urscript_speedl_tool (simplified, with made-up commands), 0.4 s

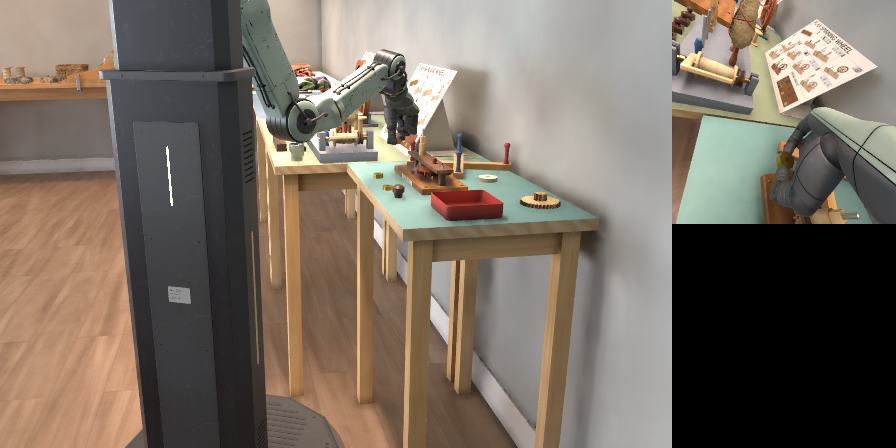R 173 341 1895, 0 100 -1, 44 0 90, 10, tips 22 36 128, 24 75 130, 8 54 76, -14 52 68. Base. Camera 1216, 0 29 96, 100 1 0

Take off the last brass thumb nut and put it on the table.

speedl(in_tool([0.157, -0.012, 0.119, -0.01, 0.00, 0.00]), a=5)
rq_move(255)
set_thumb([0.000, 0.000, 0.000])
set_index([0.000, 0.000, 0.000])
set_middle([0.000, 0.000, 0.000])
set_ring([0.000, 0.000, 0.000])
set_base([0.000, 0.000, 0.000])
